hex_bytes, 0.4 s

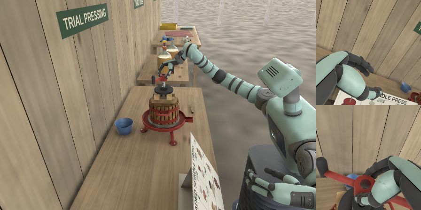R 22 426 1110, -37 81 -47, -78 0 62, 33, tips 12 14 104, 20 59 106, 4 60 105. L 235 385 352, -24 31 92, 97 0 25, 34, tips 13 -15 105, 20 -62 105, 6 -63 105. Base. Camera 816, -1 48 87, 100 2 0

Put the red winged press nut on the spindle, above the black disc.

7DB7FE8307FF80A811C5D80080080080080080080080080080080080080080080092B800800800800800800800800800800800800
